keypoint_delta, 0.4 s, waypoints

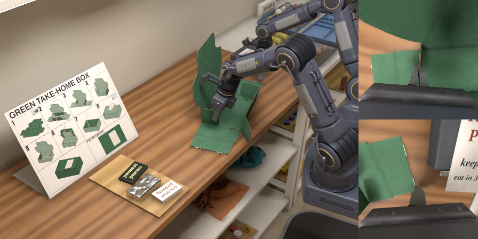R 350 1039 1860, 0 100 0, 49 0 87, 0. L 132 1015 1512, -23 96 14, 49 0 87, 2. Base. Camera 1065, 0 56 83, 100 1 0

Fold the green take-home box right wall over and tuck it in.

R497499502500500501499500501 L502501501495500495500499503 B500500500
